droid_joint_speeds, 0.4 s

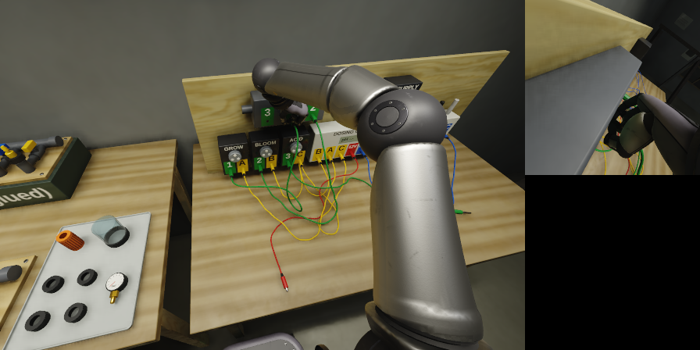R joints 127 16 37 63 104 80 -54, 633 -211 240, 28 7 -96, 1 -100 -7, 0, tips 10 33 89, 15 53 92, 5 38 53, -9 36 47. Torso joints 712. Base. Head -12 48. Camera 120 -19 604, 66 -14 -74, -21 -98 0

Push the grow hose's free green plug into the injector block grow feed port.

[0.01, -0.01, 0.01, -0.01, 0.00, 0.02, -0.01, 1.00, 0.000, 0.000, 0.000, 0.000, 0.000, 0.000, 0.000, 0.000, 0.000, 0.000, 0.000, 0.000, 0.000, 0.000, 0.000, 0.000, 0.00, 0.00]
